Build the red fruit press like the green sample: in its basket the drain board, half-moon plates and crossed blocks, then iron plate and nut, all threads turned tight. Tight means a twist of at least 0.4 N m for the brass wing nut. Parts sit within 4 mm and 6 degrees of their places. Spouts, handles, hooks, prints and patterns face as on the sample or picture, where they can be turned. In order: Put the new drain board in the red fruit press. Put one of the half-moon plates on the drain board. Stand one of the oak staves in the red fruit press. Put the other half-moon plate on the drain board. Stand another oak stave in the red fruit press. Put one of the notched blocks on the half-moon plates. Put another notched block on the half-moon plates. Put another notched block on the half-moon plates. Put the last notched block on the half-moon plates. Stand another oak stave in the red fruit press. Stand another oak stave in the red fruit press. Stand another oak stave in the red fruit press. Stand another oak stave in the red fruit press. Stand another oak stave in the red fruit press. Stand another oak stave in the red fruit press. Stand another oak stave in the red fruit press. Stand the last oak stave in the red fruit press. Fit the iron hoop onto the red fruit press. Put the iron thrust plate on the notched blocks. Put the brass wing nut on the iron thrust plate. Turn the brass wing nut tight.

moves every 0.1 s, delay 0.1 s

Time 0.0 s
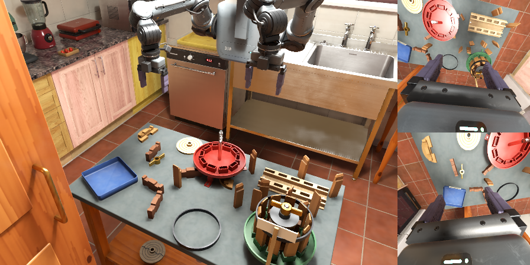C536 R449641514500600500588500453094e490569577 L548619469500600500588500453094e592556530

hold
R500498500 L500498500
R500493500e500493500 L500493500e500493500
R500487500e500486500 L500487500e501486500
R500481500e500481500 L500481499e500481500
R500477500e499479501 L500477500e497480501
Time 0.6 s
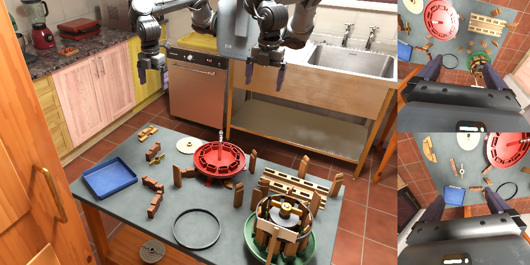C536 R449637514500600500588500453094e490566577 L548615469500600500588500453094e592553531

R499475500e498478501 L500475500e497479502
R500477500e498479501 L500477500e497479501
R500481500e499481500 L500480500e500480500
R500481499e500481499 L500481500e501480499
R500480500e500480499 L500480500e501480499
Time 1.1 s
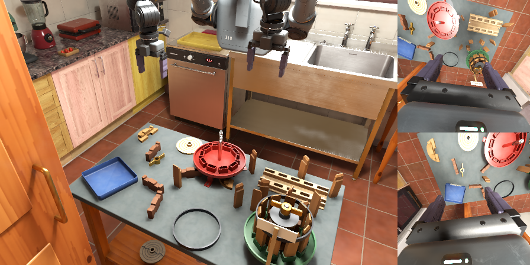C536 R449624514500600500588500453094e489555578 L548602469500600500588500453094e590542531

R500480500e501479500 L500480500e500479500
R500479500e500479500 L500479500e499479501
R500479500e500479500 L500479500e499480500
R500479500e500479500 L500479500e500480500
R500480500e500480500 L500481500e500480500
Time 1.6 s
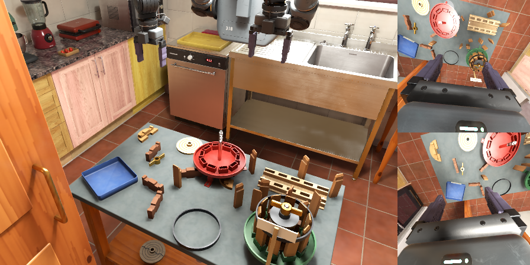C536 R449613514500600500588500453094e489543578 L548591469500600500588500453094e590530531

R500481500e500481500 L500481500e500480500
R500482500e500481500 L500481500e500481500
R500484500e501482499 L500483500e502481499
R500488500e503484498 L500488500e505483497
R500494500e502491498 L500495500e504491497
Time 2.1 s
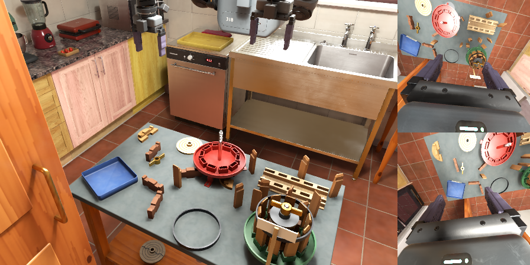C536 R449603514500600500588500453094e489533577 L548581469500600500588500453094e591519531

hold
hold
hold
hold
hold
B505504500
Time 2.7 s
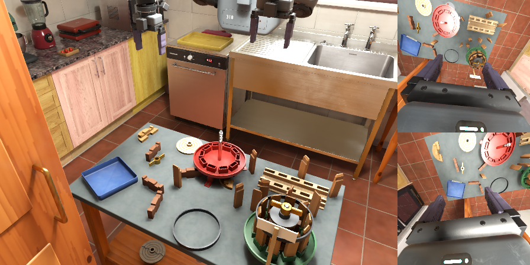C536 R449602514500600500588500453094e490531577 L548580469500600500588500453094e592517530

B514513500
B526523500
B535531500
B541536501
B542538501
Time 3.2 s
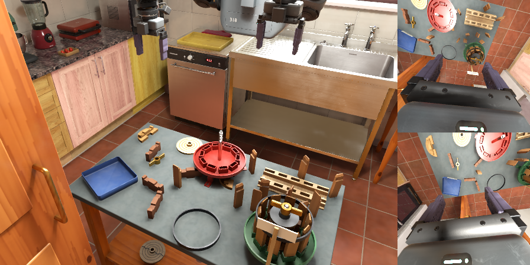C536 R453602498500600500588500453094e493531564 L552580453500600500588500453094e595517517

B539535500
B533529500
B523521500
B512511500
hold
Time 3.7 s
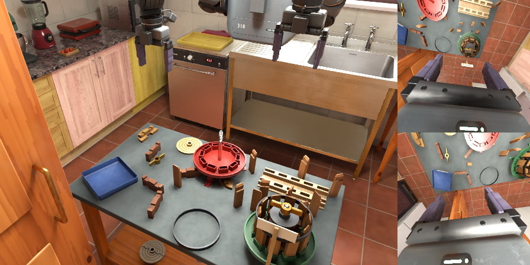C536 R459602474500600500588500453094e499531539 L558580430500600500588500453094e601517492

hold
hold
hold
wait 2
R499501501
R497502502501500501500
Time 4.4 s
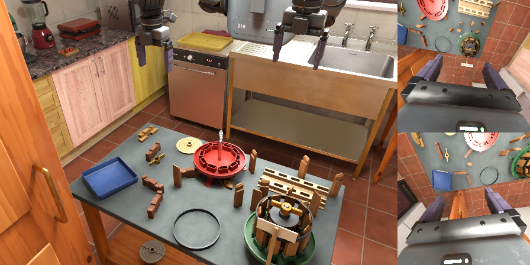C536 R459602474500600500588500453094e499531538 L558580430500600500588500453094e601517491

R495504504502501501500
R493506506503501502500
R489508509505501503500
R487510511506502503500
R484512513506502504500
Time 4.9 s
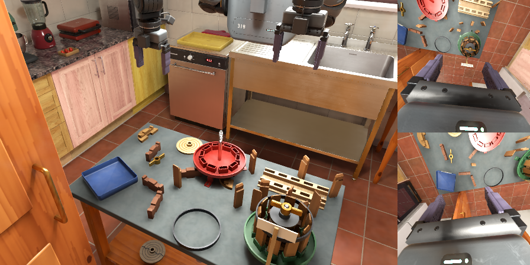C536 R455605477497600505588505452094e499532537 L558580430500600500588500453094e602517491

R483513516507502505500
R481514519509503505500
R479514521510503506500
R477515523511503506500
R476514526512503507500
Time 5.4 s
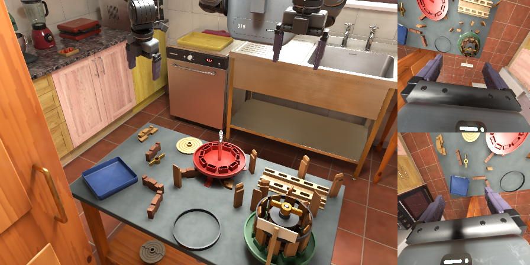C536 R445612487489597520584520450094e497538534 L558580430500600500588500453094e602517491

R474513528513503508500
R474513530514503509500e497522492
R473512533516503509500e496524492
R474509534517502509500e496523493
R473506535517502510500e498525493
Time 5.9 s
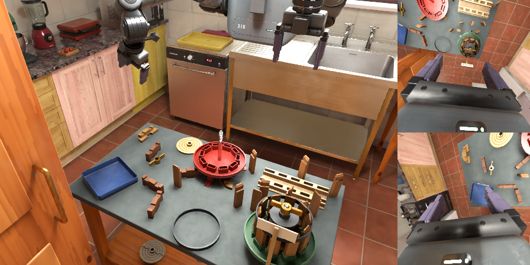C536 R431619503477586545576545453094e494548530 L558580430500600500588500453094e602517491

R474504536519502511500
R475500536520502512500
R475497536521502513500
R478493534522501513500
R480489532523501513500
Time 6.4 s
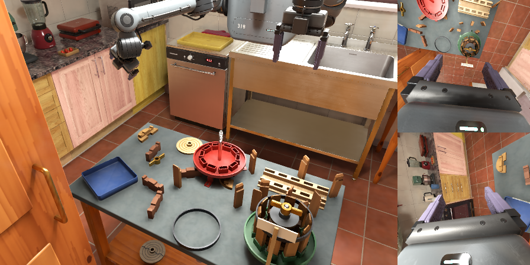C536 R417620522464558573562573472094e493562527 L558580430500600500588500453094e602517491

R482486528524501514500
R485483524524500514500
R489480519525499515500
R493477513526498515500
R497476506527497516500
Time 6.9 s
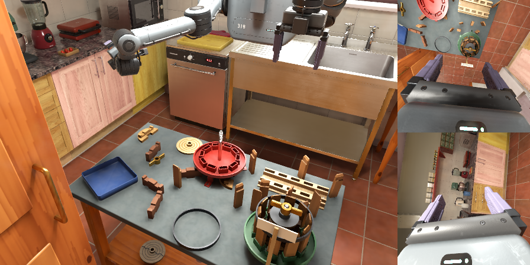C536 R408612537456510589540591510094e493580526 L558580430500600500588500453094e602517491

R501476498528496517500
R506476488526494520500
R510475477521489524500
R512474467515482528500
R512474462507476531500
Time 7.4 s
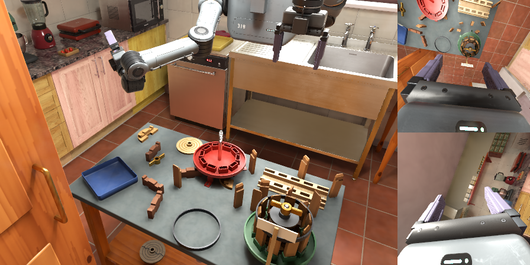C536 R409598534454453575504584555094e496599530 L558580430500600500588500453094e602517491

R510473463502473532500e499520508
R508472469501474531500e494519509
R508474475503477530500e490518510
R509476476504478529500e488517510
R513480475506476528500e487518512
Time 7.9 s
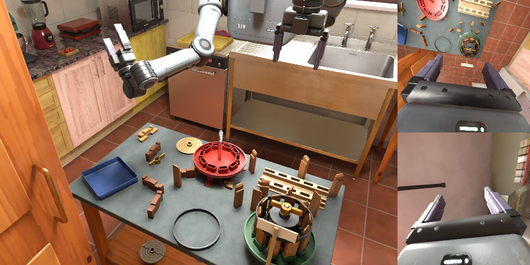C536 R415584516463422551435560546094e494610534 L558580430500600500588500453094e602517491

R517485472508475526500e487519513
R522492470510474525500e488519514
R526499468512472524500e489519515
R530506467513471523500e489519516
R534514467515469521500e490519517
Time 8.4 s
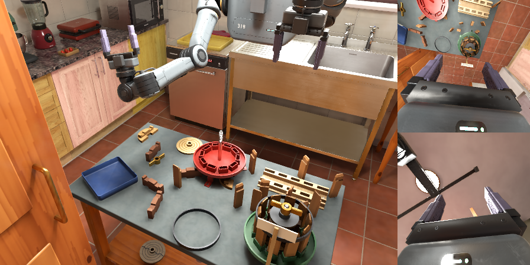C536 R425577500489404525401513509094e488620541 L558580430500600500588500453094e602517491

R534520472516466519500e489521520
R526521482514457517500e486524525
R510512496511446513500e483525531
R500498504510441507500e481524534
R500489504511441503500e482521534
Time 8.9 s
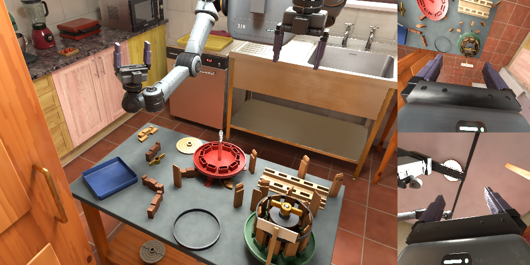C536 R439586488515401503424487436094e481632553 L558580430500600500588500453094e602517491

R508489499514442502500e483519535
R520491493519442502500e484517536
R533496489523442503500e484515537
R546501486527443503500
R557499483530446505500
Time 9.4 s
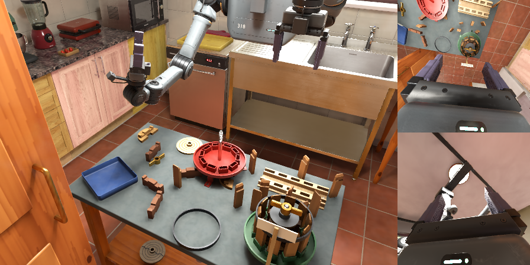C536 R447581486521403492526514404094e473642572 L558580430500600500588500453094e602517491

R564489478531454509500e474494519
R564471473529468517500e465479503
R557459472524483524500e458465491
R548460475519493528500e458456486
R543471481516499531500e461452487
